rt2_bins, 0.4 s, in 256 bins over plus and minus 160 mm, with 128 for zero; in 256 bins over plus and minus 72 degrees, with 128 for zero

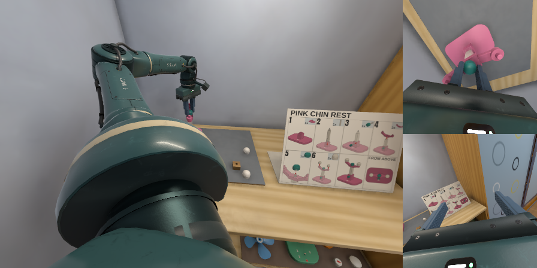R 428 -226 381, 86 51 -7, 51 -86 -3, 110. L 248 702 190, 0 1 -100, -89 -46 0, 27. Base. Head 68 36. Camera 62 82 526, 30 75 -59, 93 -37 0

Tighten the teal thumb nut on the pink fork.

0 128 128 128 128 128 128 0 128 128 127 128 128 39 255 128 128 128 128 128
